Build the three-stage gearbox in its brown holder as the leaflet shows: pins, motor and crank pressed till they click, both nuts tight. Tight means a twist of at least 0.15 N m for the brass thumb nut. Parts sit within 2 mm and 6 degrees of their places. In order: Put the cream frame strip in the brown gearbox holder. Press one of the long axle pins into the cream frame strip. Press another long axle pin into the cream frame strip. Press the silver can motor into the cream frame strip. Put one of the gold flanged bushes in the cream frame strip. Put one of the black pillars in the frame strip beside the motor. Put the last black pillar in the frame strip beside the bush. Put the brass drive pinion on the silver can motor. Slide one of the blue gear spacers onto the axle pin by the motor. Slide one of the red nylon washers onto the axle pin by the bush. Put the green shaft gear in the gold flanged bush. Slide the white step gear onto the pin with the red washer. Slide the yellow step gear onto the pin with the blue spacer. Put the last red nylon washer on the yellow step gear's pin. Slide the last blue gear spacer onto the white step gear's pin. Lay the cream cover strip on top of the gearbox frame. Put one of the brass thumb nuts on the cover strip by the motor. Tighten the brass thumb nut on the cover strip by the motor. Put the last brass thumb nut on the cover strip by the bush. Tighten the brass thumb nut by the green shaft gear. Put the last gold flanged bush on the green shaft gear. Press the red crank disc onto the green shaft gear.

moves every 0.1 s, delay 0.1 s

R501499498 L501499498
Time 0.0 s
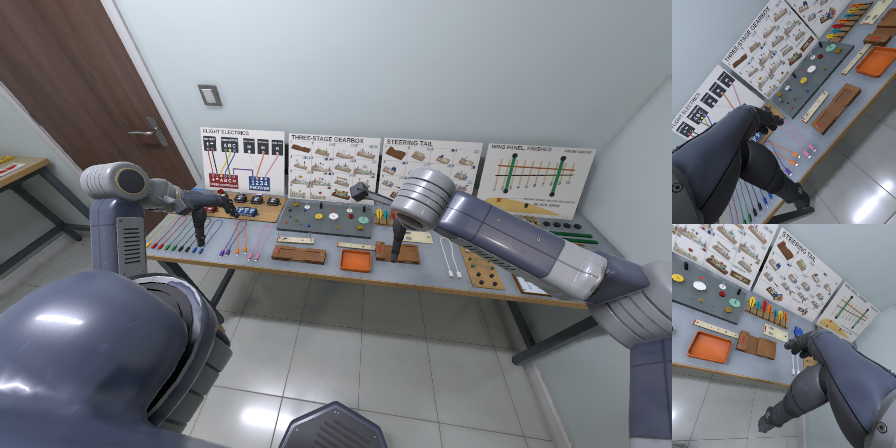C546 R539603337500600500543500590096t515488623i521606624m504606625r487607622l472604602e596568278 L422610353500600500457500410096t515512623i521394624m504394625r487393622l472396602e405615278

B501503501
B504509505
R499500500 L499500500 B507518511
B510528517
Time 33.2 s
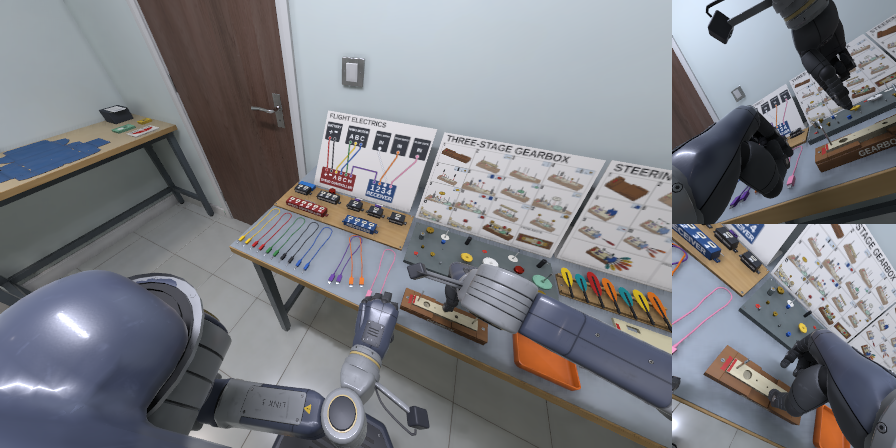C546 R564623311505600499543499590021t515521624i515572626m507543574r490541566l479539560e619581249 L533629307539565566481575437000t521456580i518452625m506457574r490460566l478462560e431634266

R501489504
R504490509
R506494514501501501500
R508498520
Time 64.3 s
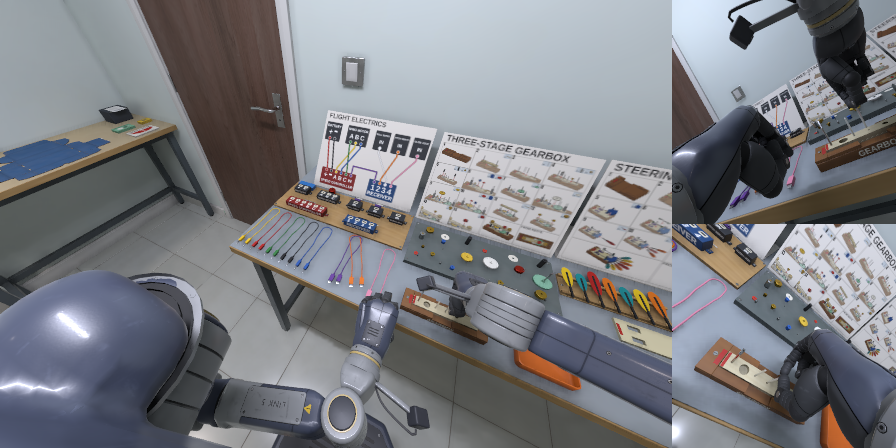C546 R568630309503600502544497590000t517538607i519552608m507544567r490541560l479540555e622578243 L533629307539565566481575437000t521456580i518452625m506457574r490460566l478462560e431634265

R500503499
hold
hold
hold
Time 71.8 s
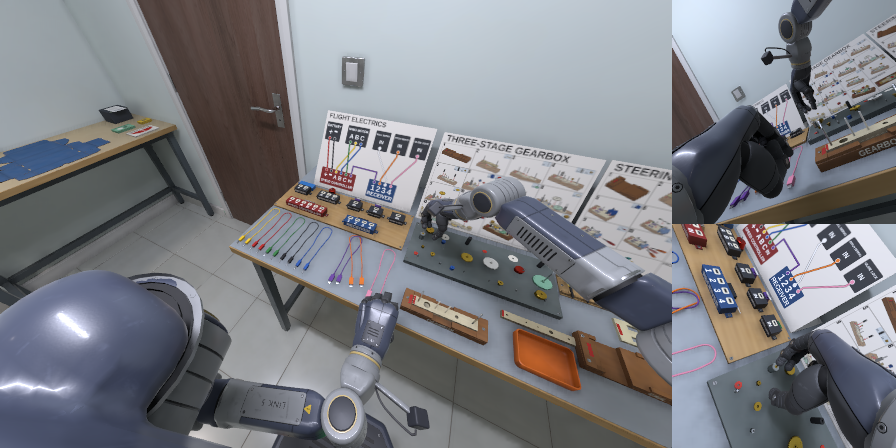C546 R570623366501600500478501598031t515524624i524569626m506570625r490540566l479539559e606574269 L533629307539565566481575437000t521456580i518452625m506457574r490460566l478462560e431634265

R501505518501492501500t500502500i500498500m500499500
R501508513500493500500t500506499i500496499m500496499r500500498l500500498
R500510508t500501500i500500499m500498500r500500501l500500501
R500512504501498500500i500501500r500500501l500500501
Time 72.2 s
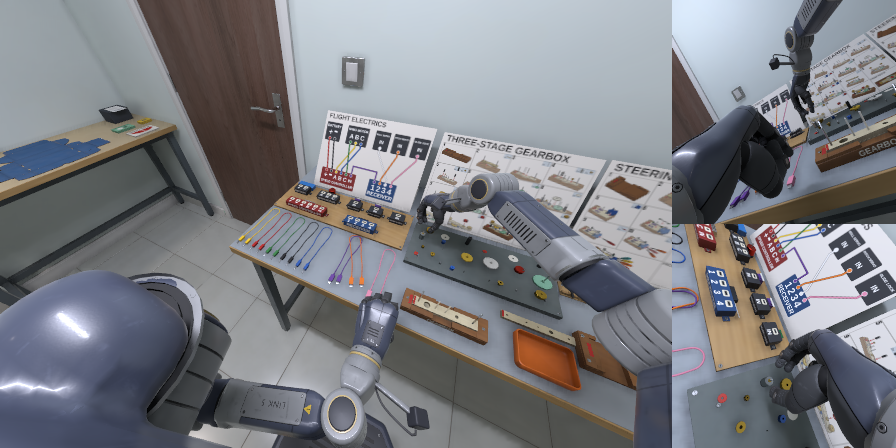C546 R570627372500600499469501595024t515528624i524566625m506567625r490540565l478539558e600577273 L533629307539565566481575437000t521456580i518452625m506457574r490460566l478462560e431634265

R500509502r500500501e497502502
R500503500m500501500
hold
hold
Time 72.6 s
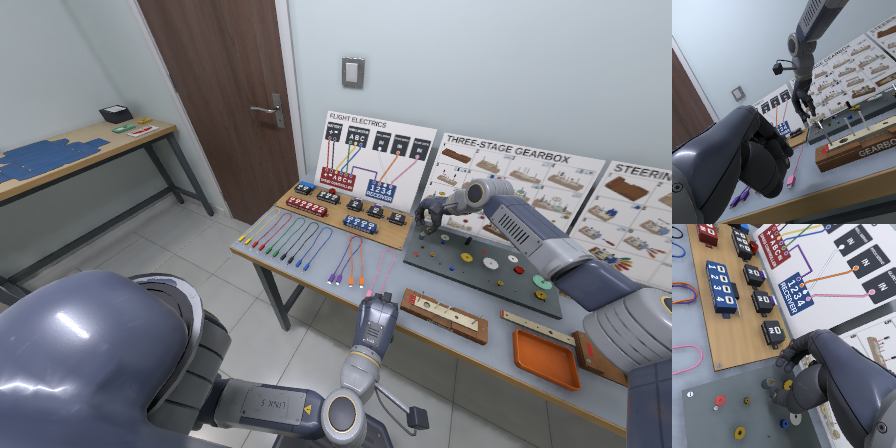C546 R570629373500600500468500595028t515525624i524568625m506568625r490540566l478539560e600578274 L533629307539565566481575437000t521456580i518452625m506457574r490460566l478462560e431634265

R500504499
R500509499
R500512499
R500512499
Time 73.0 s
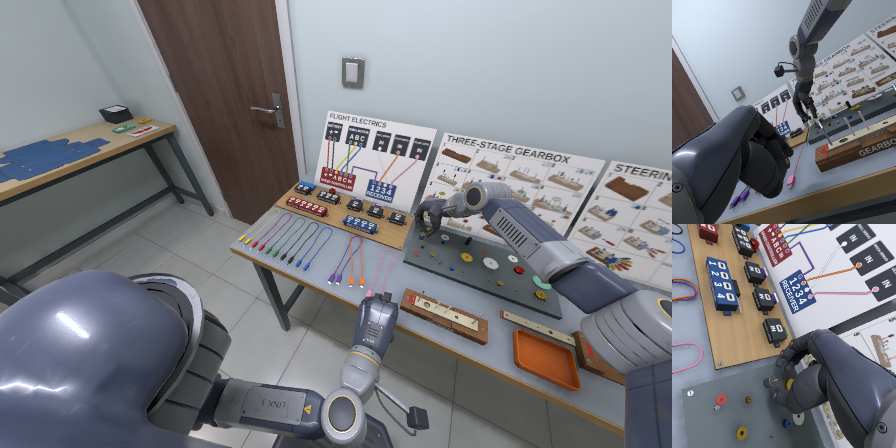C546 R571633373500600500468500595028t515525624i524568625m506569625r490540566l478539560e599580273 L533629307539565566481575437000t521456580i518452625m506457574r490460566l478462560e431634265

R499509498
R499506499
R500504499
R500503499
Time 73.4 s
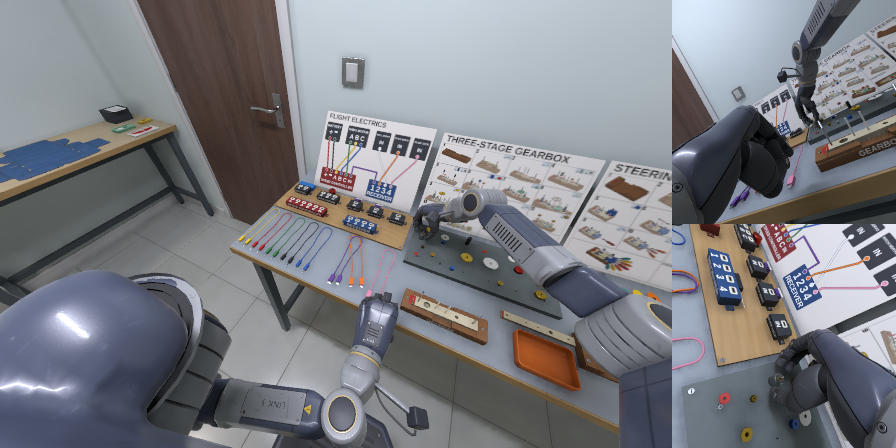C546 R570636373500600500468500595028t515525624i524568625m506569625r490540566l478539560e599582273 L533629307539565566481575437000t521456580i518452625m506457574r490460566l478462560e431634265

hold
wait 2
Rt500505500i500495500m500495500
hold
Rt500505500i500495500
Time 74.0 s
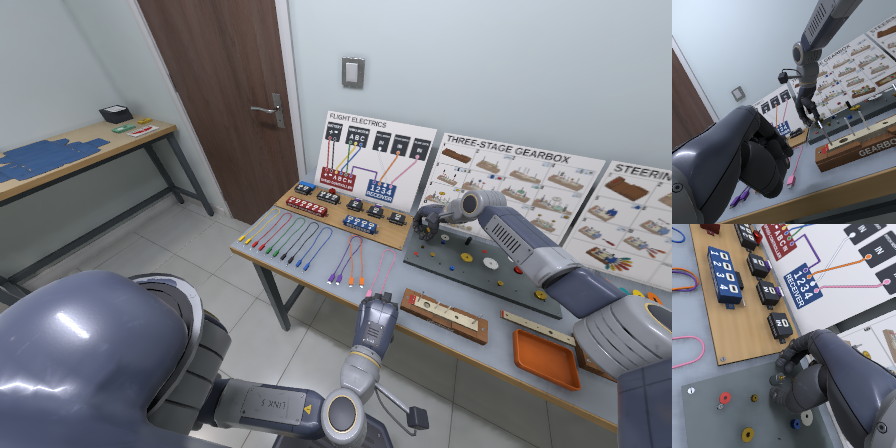C546 R571637373500600500468500595024t515527624i524566626m506566625r490540566l478539560e599582273 L533629307539565566481575437000t521456580i518452625m506457574r490460566l478462560e431634265

Rt500504500i500495500m500495500
Rt500504500i500495500m500495500
Rt500504500i500495500
Rt500504500i500494500m500495500
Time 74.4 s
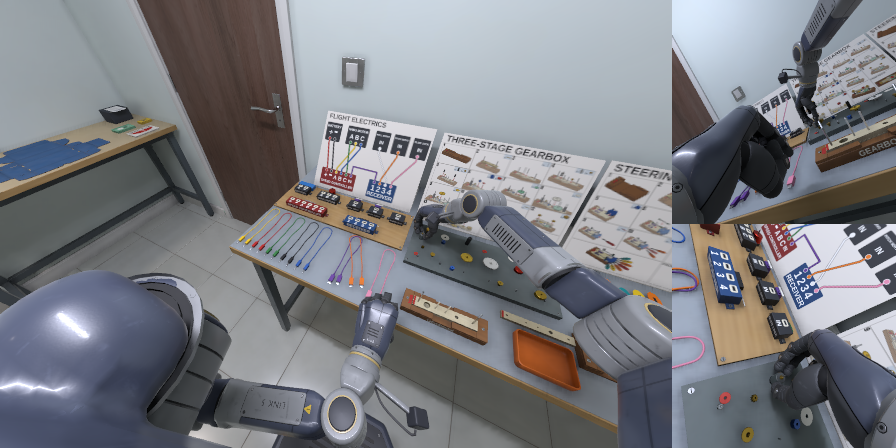C546 R571637373500600500468500595012t515533624i524560626m506560625r490540566l478539560e599582273 L533629307539565566481575437000t521456580i518452625m506457574r490460566l478462560e431634265

R499500499t499500500i500494500m500495500
Rt500503499i499498499m500499499
Rt501511497i499496498m500497498r500500498l501500498
Rt502520494i498495497m500495497r500500497
